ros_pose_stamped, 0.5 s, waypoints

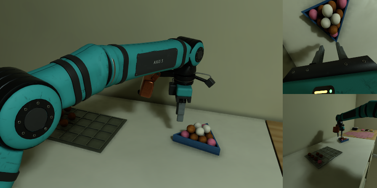R 950 -94 93, 0 0 -100, -85 -52 0, 39. Camera 166 -444 558, 76 50 -42, 56 -83 5
pose: {position: {x: 0.9497, y: -0.0935, z: 0.0934}, orientation: {x: 0.872, y: -0.489, z: -0.002, w: 0.001}}
gripper: {position: 0.0387}

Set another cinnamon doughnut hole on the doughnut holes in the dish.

pose: {position: {x: 0.8694, y: 0.1051, z: 0.0901}, orientation: {x: 0.813, y: -0.582, z: 0.000, w: 0.001}}
